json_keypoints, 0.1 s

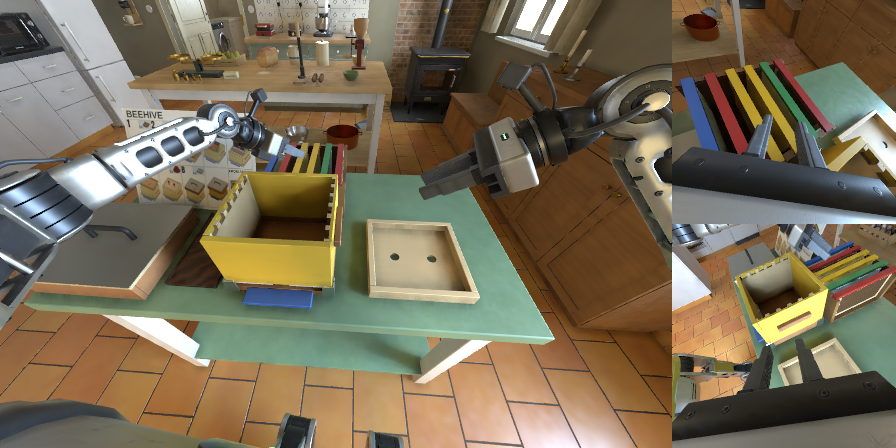R 435 -90 300, 13 75 -64, 99 -17 0, 32. L 664 213 212, 64 -47 -60, -57 -82 3, 33. Base. Head 9 46. Camera 119 13 514, 69 11 -72, 15 -99 0
{"right": {"points": [419.5, -180.1, 377.8, 409.5, -85.2, 300.5, 460.8, -94.2, 300.4]}, "left": {"points": [586.8, 269.4, 284.1, 648.9, 191.2, 212.5, 678.9, 234.4, 210.7]}, "base": [0.0, 0.0, 0.000], "head": [0.156, 0.802]}

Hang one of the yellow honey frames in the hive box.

{"right": {"points": [419.6, -180.3, 377.7, 409.5, -85.3, 300.5, 460.9, -94.3, 300.3]}, "left": {"points": [601.7, 248.5, 279.4, 675.0, 182.1, 206.6, 697.5, 229.7, 204.9]}, "head": [0.153, 0.802]}
